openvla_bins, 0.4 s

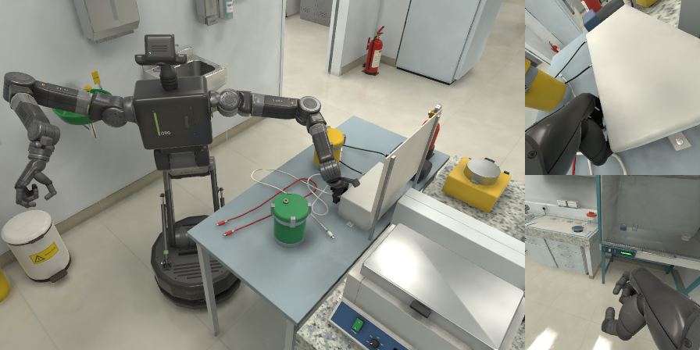R -683 91 1169, 36 90 26, -72 44 -54, 14, tips 17 26 106, 17 68 108, 6 43 74, -10 40 66, -21 39 59. L 319 111 1570, -3 85 52, -59 40 -70, 2, tips 14 -35 105, 18 -60 108, 6 -45 63, -10 -43 56, -22 -42 50. Base. Camera 1126, 0 -76 -64

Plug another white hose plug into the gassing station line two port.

128 128 128 128 128 128 39 128 128 128 128 128 128 128 128 128 128 128 128 128 128 128 129 129 128 128 128 128 33 128 135 129 127 121 128 128 128 131 128 129 129 128 130 130 128 128 128
